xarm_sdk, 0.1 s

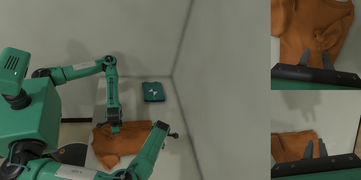R 670 -162 92, -1 1 -100, -9 -100 -1, 16. L 443 -15 82, 1 2 -100, -1 100 2, 36. Base. Camera 428 -515 1018, 18 66 -73, 97 -22 4
right.set_servo_cartesian([669.9, -162.2, 92.3, -179.7, 0.6, -5.0])
right.set_gripper_position(125)
left.set_servo_cartesian([443.2, -14.9, 82.4, 179.0, 0.4, -179.5])
left.set_gripper_position(278)
base.move(0.0, 0.0, 0.0)

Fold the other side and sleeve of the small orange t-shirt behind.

right.set_servo_cartesian([670.2, -163.1, 91.9, -179.6, 0.6, -5.0])
left.set_servo_cartesian([436.2, -43.8, 93.6, 178.9, 0.3, -179.5])
base.move(0.1, 0.2, 0.0)
